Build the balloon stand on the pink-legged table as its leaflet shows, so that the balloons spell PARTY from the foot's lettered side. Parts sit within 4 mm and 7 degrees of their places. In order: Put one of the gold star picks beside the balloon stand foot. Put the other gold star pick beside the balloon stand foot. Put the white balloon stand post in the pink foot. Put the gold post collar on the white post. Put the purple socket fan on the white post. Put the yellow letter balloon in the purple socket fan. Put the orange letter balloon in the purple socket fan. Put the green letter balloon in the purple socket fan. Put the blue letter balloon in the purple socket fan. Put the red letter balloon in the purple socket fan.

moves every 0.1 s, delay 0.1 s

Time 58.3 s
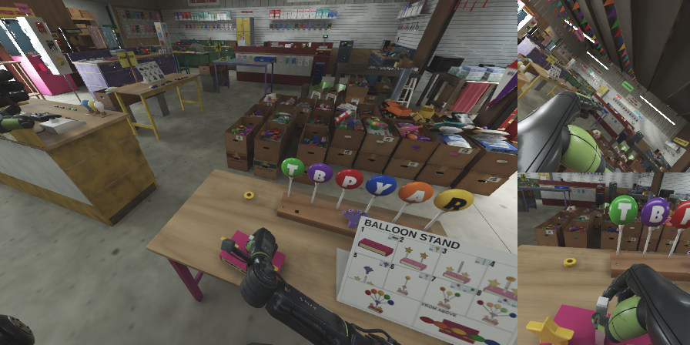C539 R495639332461581545557483581003t517535624i516561625m507545563r490543556l478542551e565630258 L416520313571495571569527433096t515512623i521394624m504394625r487393622l472396602e389604258

Rt500510497
hold
Rt500509497i501490497
Rt500504499i500496499
Rt500499500i500501500
Rt500498500i500503500
Rt500496500i500504500
Rt500493500i500506500m500499503r500499502l500499502
Ri500504500m500499507r500498506l500499503
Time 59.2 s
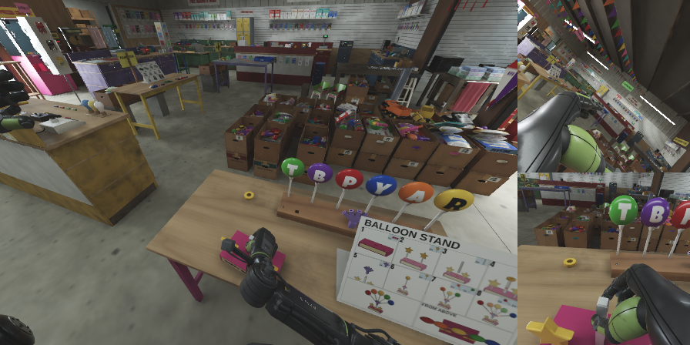C539 R495639332461581545557483580007t516532624i516564625m507545563r490543556l478542551e565630258 L416520313571495571569527433096t515512623i521394624m504394625r487393622l472396602e389605258

Rt499495500m500498507r500498504l501497504
Rm499500506r500497504l501499505
R503496499m499500505r500498504l500500503
R505492497t500497500i500503500m499501503l500500503
R509487495t500485500i500515500m500500502
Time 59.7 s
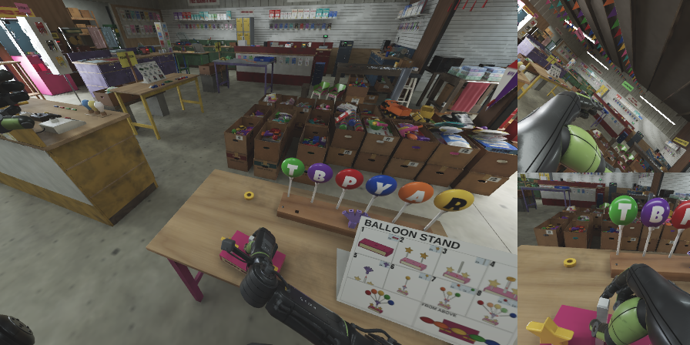C539 R495638332461581545557483580015t515526624i516568625m506543572r490539563l478540557e565630258 L416520313571495571569527433096t515512623i521394624m504394625r487393622l472396602e389605258

R512482493t500478500i500522500m500500502r500500502
R514478493m500500501l500500501
R514478493r500501501
R512482496500500501500r500501501e507497504
R511488499
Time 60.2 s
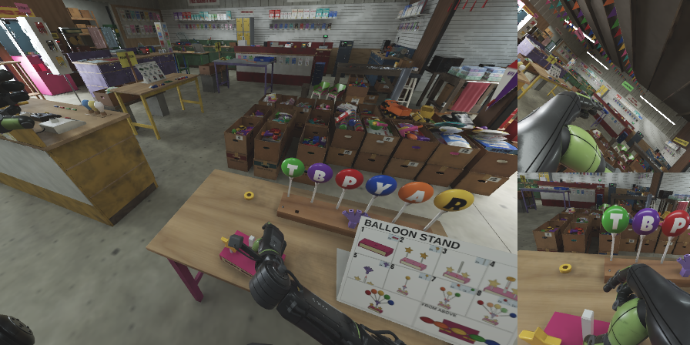C539 R501629329461581545557483581047t515504624i516590625m506543574r490539565l478539559e568630258 L416520313571495571569527433096t515512623i521394624m504394625r487393622l472396602e389605258

R507493501
hold
hold
hold
hold
hold
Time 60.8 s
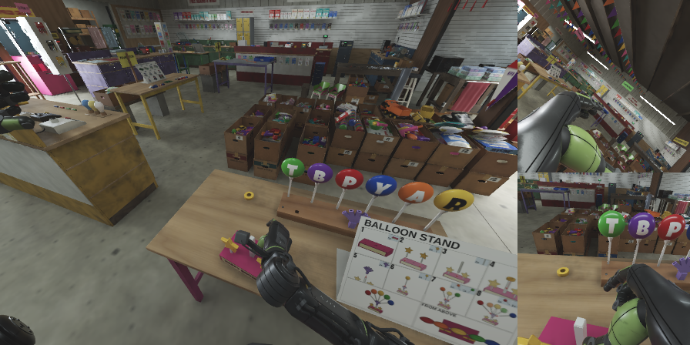C539 R504626329461580545557483580049t515503624i516590625m506543574r490540566l478539559e570629259 L416520313571495571569527433096t515512623i521394624m504394625r487393622l472396602e389605258

B501501502
B507506513
B515515531
B523523547
R497501504 B527528557
B529530561
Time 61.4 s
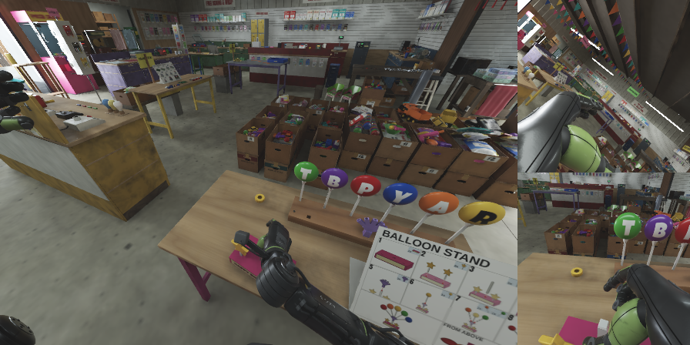C538 R503626330460580545557483580049t515503624i516590625m506543574r490540566l478539559e568629260 L415519313571495571569528433096t515512623i521394624m504394625r487393622l472396602e387605259

B527528557
B522522545
B513514528
hold
hold
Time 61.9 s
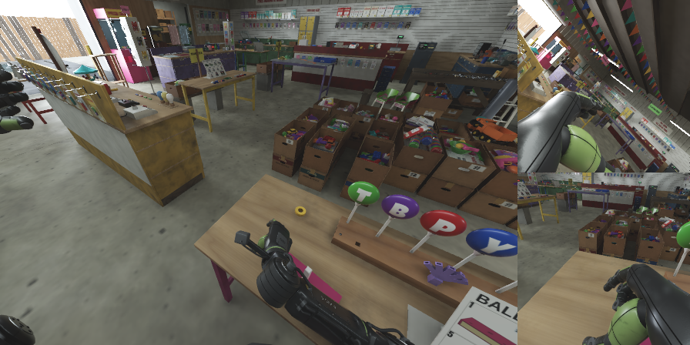C539 R504626328461581544557483581049t515503624i516590625m506543574r490540566l478539559e572629256 L416520312571495571569527433096t515512623i521394624m504394625r487393622l472396602e390604256

hold
hold
hold
hold
hold
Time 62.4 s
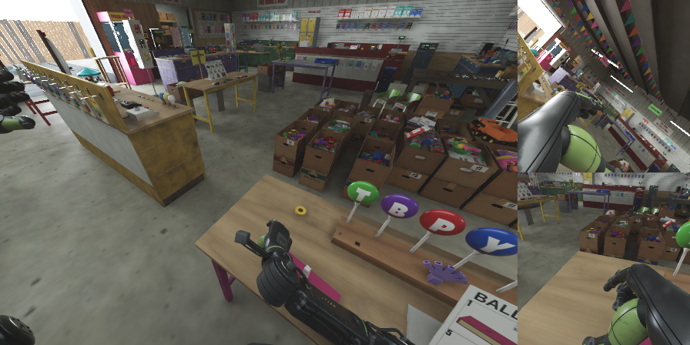C539 R503626329460580545557483580049t515503624i516590625m506543574r490540566l478539559e570629259 L415520313571495571569527433096t515512623i521394624m504394625r487393622l472396602e388605258

hold
hold
hold
R508496503499500501500
R515493509
